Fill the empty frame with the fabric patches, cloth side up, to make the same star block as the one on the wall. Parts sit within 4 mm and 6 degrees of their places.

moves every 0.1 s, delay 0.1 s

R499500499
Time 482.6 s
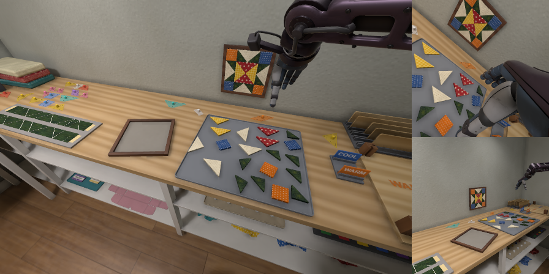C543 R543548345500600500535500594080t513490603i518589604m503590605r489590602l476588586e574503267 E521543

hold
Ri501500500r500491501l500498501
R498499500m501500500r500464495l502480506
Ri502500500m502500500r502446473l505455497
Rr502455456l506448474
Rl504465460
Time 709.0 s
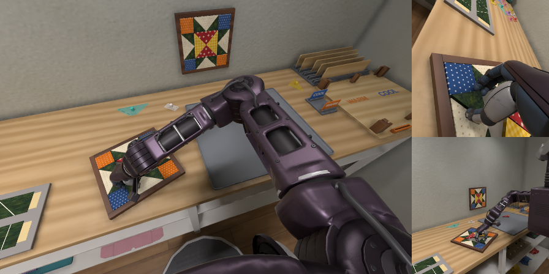C552 R440621298500600500401500516031t512517605i520560605m505561605r492535551l482533547e521557323 E483552

hold
R500500499t500498500
Ri500501500
Ri500501500
Rt500499500
R500496499t501486500i500514500m500511500r500500502l500500501
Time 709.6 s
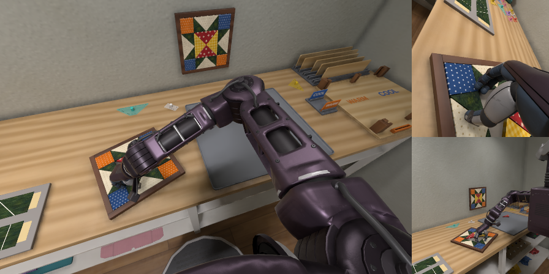C552 R440621298500600500401500516037t512514604i520563605m505564606r492535551l482533547e521557323 E483552

R500490499t501475499i500529498m500523500
R502483502500502500500i500522499l500499502
R506478507500506500500t500488498i500509499r500500502l500499502
R513476515500512500500t500498499i500500501l500500501e515483503
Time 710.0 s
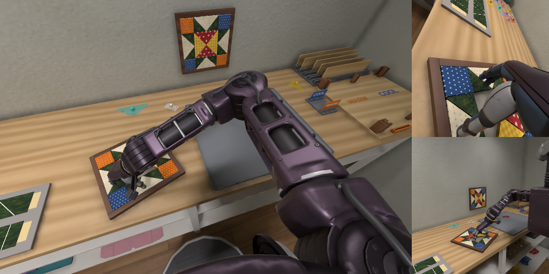C552 R440616299500600500402500518080t513492604i520588605m505585606r492535553l482533548e522554323 E483552

R521479523500518500500m501501499l500500501e523486504
R529485531500524500500r500500501l500500501e530491503
R534490538500529500500e533495502
R537494542500531500500
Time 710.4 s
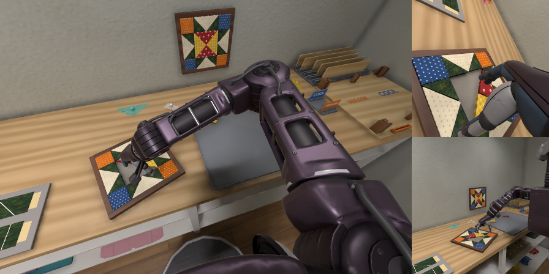C552 R450609310500600500410500544080t513492603i520586605m506587605r492535554l482532549e531549325 E483552

R538498542500532499500r500499501
R538500542500532499500
R538500542501533499500
R538500543501533500500e517480497
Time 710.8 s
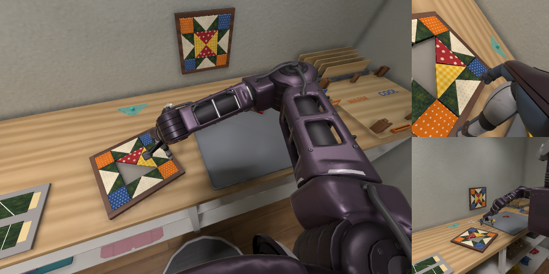C552 R465608327500600499438500579080t513492603i520585606m506587605r492534555l482532550e544549324 E483552

R537500543501532500500e510467497
R537499543500532499500e507472497
R538499542500533499500e505483497
R538499542500533499500e506486497
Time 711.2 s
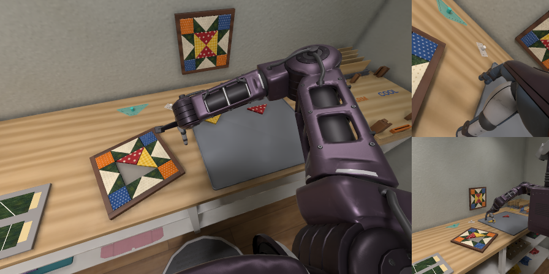C552 R481609345500600499480500598080t513492603i520585606m506587605r492534555l482532550e550542323 E483552

R537499542501532499500e501489498
R538501542501532499500e498491499
R538505542501532500500e496500501
R535509539500530500500e496509502
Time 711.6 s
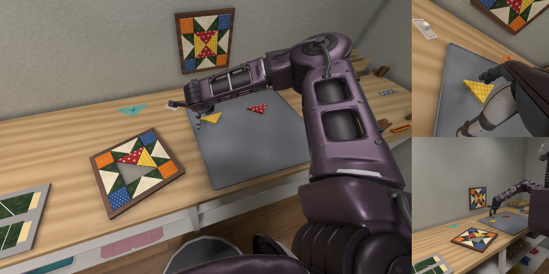C552 R497609363500600500525500597080t513492603i520585606m506587605r492534555l482532550e551537322 E483552

R532514536500528499500e493515503
R525517528501522499500e490517504
R517520519501515499500
R509518510501509500500
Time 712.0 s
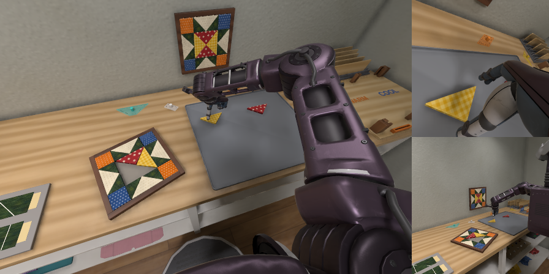C552 R509615376500600500558500582080t513492603i520585606m506587605r492534555l482532550e548541323 E483552

R504509504
hold
hold
hold
hold
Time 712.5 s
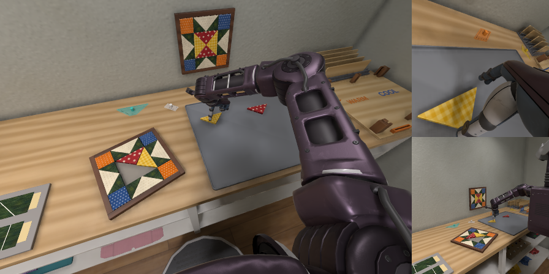C552 R511618379500600500562500578080t513492603i520585606m506587605r492534555l482532550e546545324 E483552

hold
R498499499
hold
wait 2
R500504497499500499500
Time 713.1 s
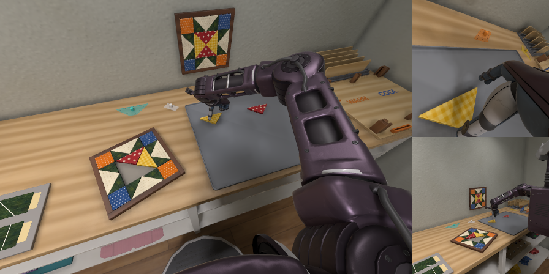C552 R510618379500600500562500578080t513492603i520585606m506587605r492534555l482532550e546545324 E483552

R500509496
R499511497
R499509498
R499506499
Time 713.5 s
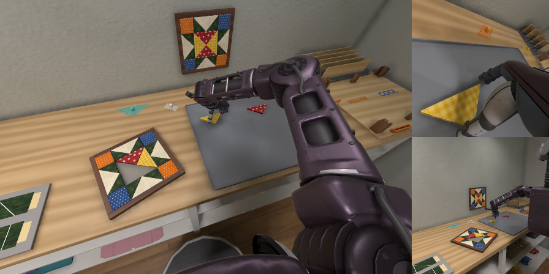C552 R510622378500600499562500578080t513492603i520585606m506587605r492534555l482532550e546547324 E483552

R500503499t499507501i500497500m500494500
Rt500509501i500491500
R500501499m500494501
R499500499t500505500m500494500
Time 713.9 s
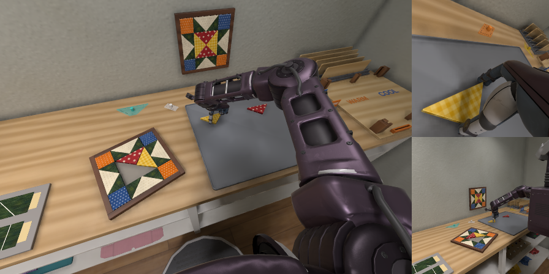C552 R510623378500600499562500578070t513498604i520579607m506582605r492534555l482532550e545548324 E483552

Ri500508499m500498500
Rt500504501i500507500r500500498l500501499
R500498499t500506500i499500500m500498500
R500488498i499497500m500496500l501501498
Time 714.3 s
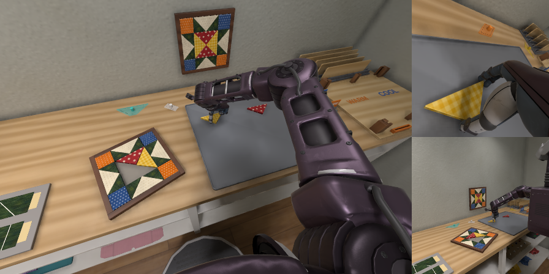C552 R510623378500600499562500578068t513501604i520585606m505580605r492534555l482533549e545548324 E483552

R499479498t500504500r500501498
R499482499
Ri500499500m500498500
hold
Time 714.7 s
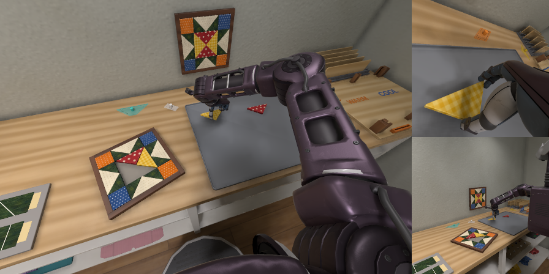C552 R510618378500600500562500578065t513502604i520582605m505578605r492534552l483534548e546545324 E483552

hold
R494489495500496500500e501490499
R488479490500492500500e503483498
R479476483500487500500e502482498
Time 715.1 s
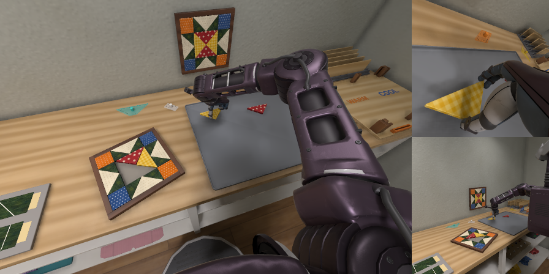C552 R509615377500600500559500581064t513503604i521583605m505577605r492535552l483534548e547544323 E483552

R470481477500481500500e501485498
R462487471500476500500e497489499
R458492468500473500500e494489499
R456496466500472500500
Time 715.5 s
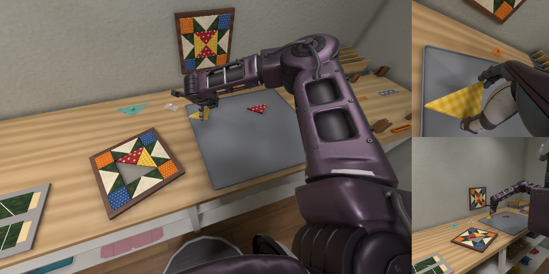C552 R496608367501600500535500594064t513503604i521583605m505577605r492535552l483534548e547537323 E483552

R455498466500472500500
R455499466500471500500
R455500466500471500500e484498501
R455500466499471500500e481496500
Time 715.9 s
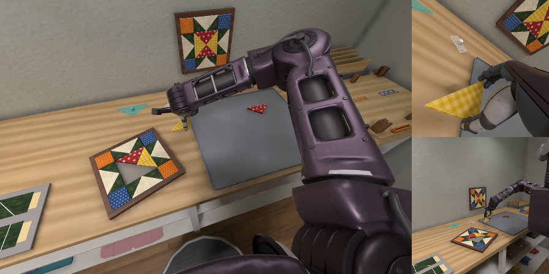C552 R479608354501600501495500600064t513503604i521583605m505577605r492535552l483534548e542535323 E483552

R455499466499471501500
R455499466500471501500
R456499466500472501500
R456500466500472500500e473498498
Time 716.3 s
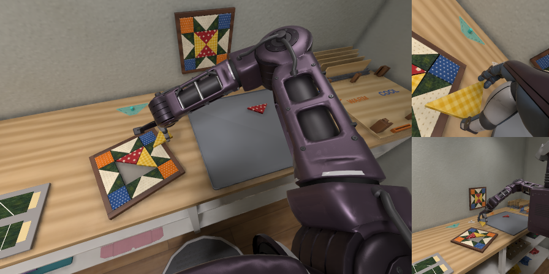C552 R461607341500600501456500590064t513503604i521583605m505577605r492535552l483534548e534534323 E483552

R455500466500471500500
R455502466500471500500
R456506467500472500500
R460510469500474501500e469507494
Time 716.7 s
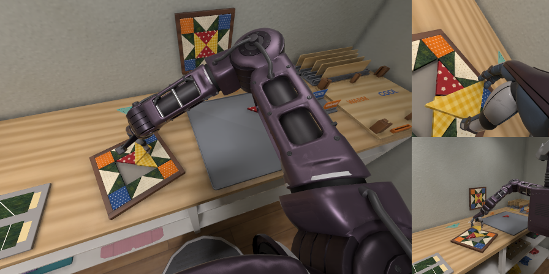C552 R443608327501600501424500565064t513503604i521583605m505577605r492535552l483534548e523535322 E483552

R466514473500478501500e472510494
R475518480500484500500t499504500i499497500m501498500e481519497
R483519487499490500500e488525499
R491513493499495501500e497520501
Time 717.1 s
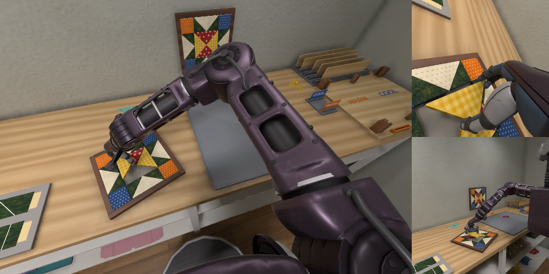C552 R430615317501600501409500541064t512503604i520582605m505577605r492535552l483534548e512540320 E483552

R497505497500498501500
hold
Rt501503500i499498501m501499500
hold
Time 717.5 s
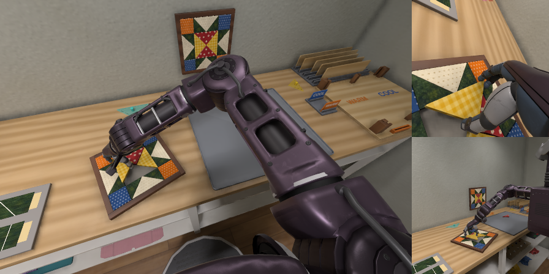C552 R429617316500600500408500538064t512503604i520582605m505577605r492535552l483534548e511545320 E483552

R500499500r499500501
R500500500t500504500m500499500
R501505501
R502510501500501500500
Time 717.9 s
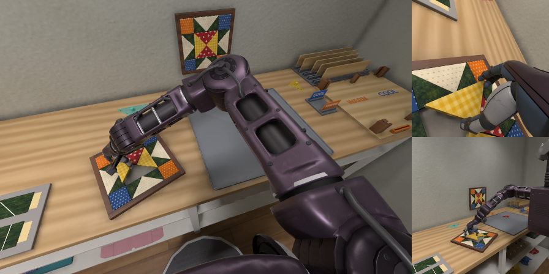C552 R429618317500600500408500538064t513503604i520582605m505577605r491534553l482534548e511545320 E483552

R502510501r500500499
R501507500t500503500i499498500
Rt500501500i500499500r500500499
Rt500499500i500501500m500501500r500500501
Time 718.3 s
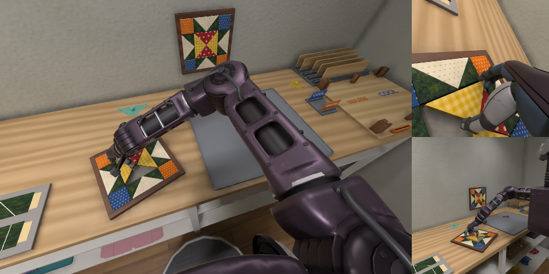C552 R429621317500600500408500539064t513503604i520582605m505577605r491534552l482534548e511548320 E483552

Rt500497500i500504500m500504500r500500501
Rt500495500i500503500m500506500
Rt500492500i499505499m500506500r500500501l500500501
Rt500494500i499500500r500500502
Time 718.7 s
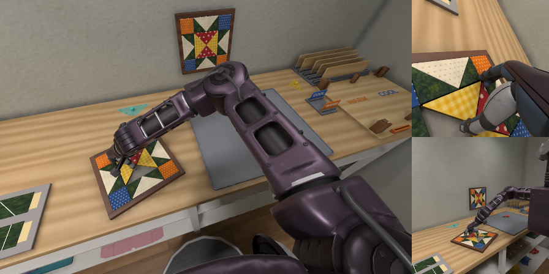C552 R429621317500600500408500539072t512499604i521586605m505581605r492534553l482534548e511548320 E483552

Rt500497500i499497500m500501500l500500501
Rl500500501
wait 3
R500500499l500499501
hold
hold
R500496501502500504500
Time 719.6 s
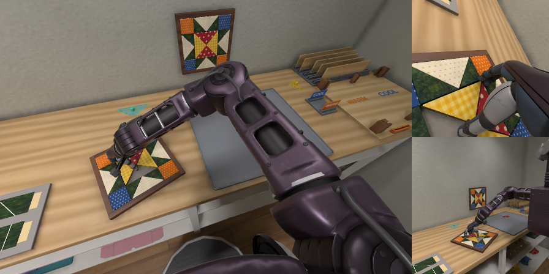C552 R429621317500600500408500539076t512495604i520584605m505584605r492534555l482533550e511548320 E483552

R500493504504500509500
R500498503
R500505501501500503500
R497505499
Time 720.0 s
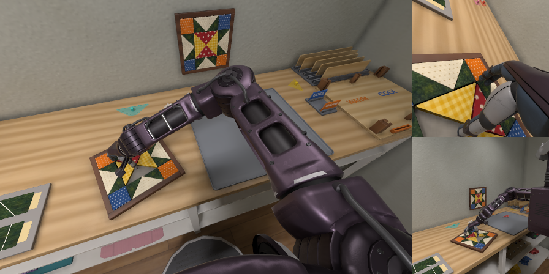C552 R429620319492600504408491539076t512495604i520584605m505584605r492534555l482532550e515551322 E483552

R495502498
R496500498
hold
hold
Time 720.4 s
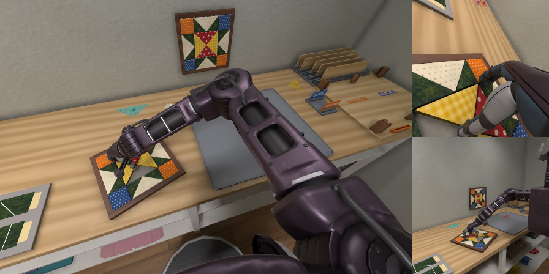C552 R428621318491600504408491539076t512495604i520584605m505584605r492534555l482532550e514552321 E483552

R502496499
R504493500
R504497500
R501504499
R497505499
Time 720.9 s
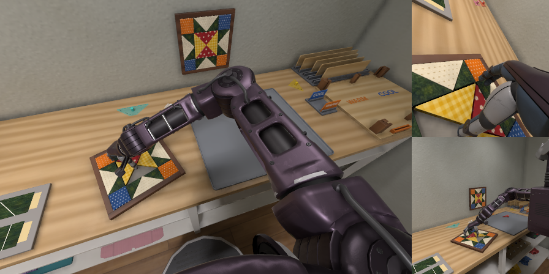C552 R429620319491600504408491539076t512495604i520584605m505584605r492534555l482532550e515551322 E483552

R494502498e493498498
Re496499499
hold
hold
